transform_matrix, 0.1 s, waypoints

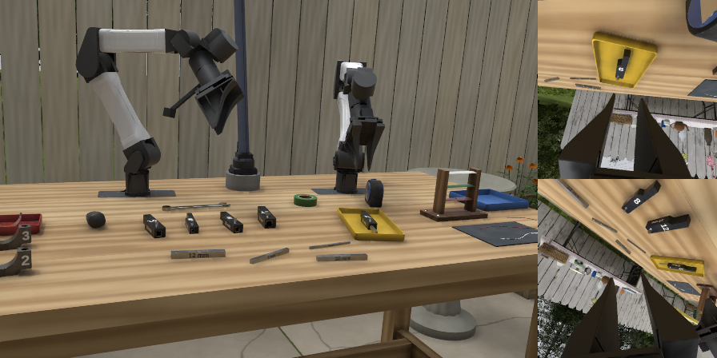R 257 -130 209, 68 31 -66, -71 48 -51, 32. L 269 246 119, 67 -12 -73, 18 98 0, 29. Camera 1465 -336 360, -94 27 -21, 26 96 5
right matrix: -0.159 -0.712 0.684 0.257 -0.820 0.481 0.311 -0.130 -0.550 -0.511 -0.660 0.209; gripper: 0.032
left matrix: -0.717 0.177 0.674 0.269 0.131 0.984 -0.119 0.246 -0.684 0.003 -0.729 0.119; gripper: 0.029

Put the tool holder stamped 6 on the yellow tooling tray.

right matrix: -0.153 -0.710 0.688 0.257 -0.822 0.478 0.310 -0.130 -0.549 -0.518 -0.656 0.209; gripper: 0.031
left matrix: -0.721 0.176 0.670 0.262 0.133 0.984 -0.116 0.248 -0.680 0.005 -0.733 0.117
